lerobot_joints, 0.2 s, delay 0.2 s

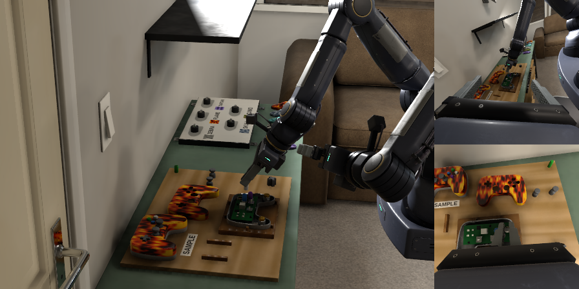R joints -32 51 0 104 95 -33 104, 521 19 911, 55 0 -83, -1 -100 0, 10. L joints 74 7 16 107 47 97 21, 324 346 1132, 44 -86 -26, -86 -31 -40, 110. Torso joints 539. Base. Camera 358 1631 1700, 14 -91 -39, -99 -15 1
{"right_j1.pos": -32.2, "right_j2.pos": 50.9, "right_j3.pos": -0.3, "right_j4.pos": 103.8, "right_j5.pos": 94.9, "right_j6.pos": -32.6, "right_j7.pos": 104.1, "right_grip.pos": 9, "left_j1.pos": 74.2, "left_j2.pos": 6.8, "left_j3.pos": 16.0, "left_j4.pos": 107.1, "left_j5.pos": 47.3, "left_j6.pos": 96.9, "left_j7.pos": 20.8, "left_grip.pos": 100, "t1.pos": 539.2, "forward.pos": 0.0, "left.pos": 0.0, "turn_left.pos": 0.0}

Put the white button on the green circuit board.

{"right_j1.pos": -32.5, "right_j2.pos": 53.4, "right_j3.pos": -1.6, "right_j4.pos": 103.8, "right_j5.pos": 91.0, "right_j6.pos": -31.3, "right_j7.pos": 108.8, "right_grip.pos": 0, "left_j1.pos": 74.3, "left_j2.pos": 6.8, "left_j3.pos": 16.0, "left_j4.pos": 107.1, "left_j5.pos": 47.3, "left_j6.pos": 97.0, "left_j7.pos": 20.8, "left_grip.pos": 100, "t1.pos": 539.2, "forward.pos": 0.0, "left.pos": 0.0, "turn_left.pos": 0.0}
